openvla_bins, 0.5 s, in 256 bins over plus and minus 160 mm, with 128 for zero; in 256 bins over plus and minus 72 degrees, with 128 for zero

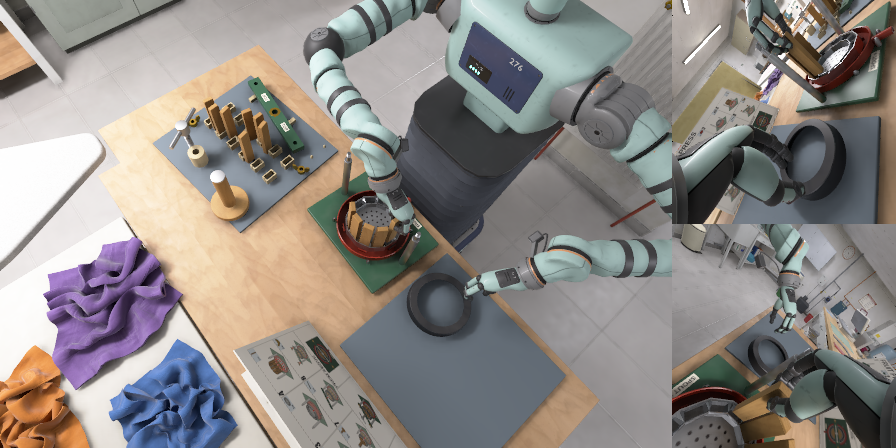R 132 -4 876, -2 41 91, 54 77 -33, 7, tips 13 29 105, 20 48 106, 5 50 105. L 314 152 884, -13 53 84, 98 -6 19, 26, tips 12 -20 105, 20 -59 105, 5 -58 105. Base. Camera 952, 4 -40 -92

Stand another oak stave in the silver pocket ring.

127 137 149 128 128 128 0 128 128 128 128 128 128 128 128 128 128 128 128 128 128 128 84 128 128 128 128 128 128 128 128 128 128 128 128
